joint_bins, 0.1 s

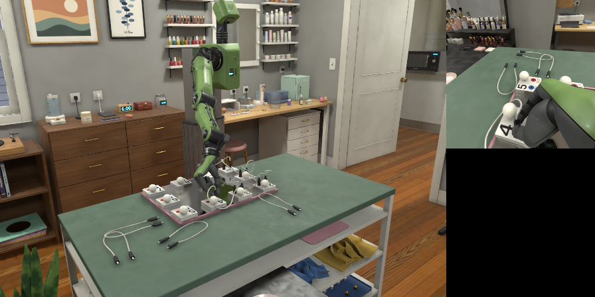R joints 43 39 25 -40 95, 584 -659 894, 56 -2 -83, -21 -97 -11, 0, tips 16 38 123, 16 58 124, 7 45 62, -10 43 55. Torso joints 776. Base. Camera 1385 -1508 1415, -64 71 -29, 75 66 -2

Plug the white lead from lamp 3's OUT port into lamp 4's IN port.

128 128 127 130 127 0 128 128 128 128 127 128 128 128 128 128 128 128 128 128 128 128
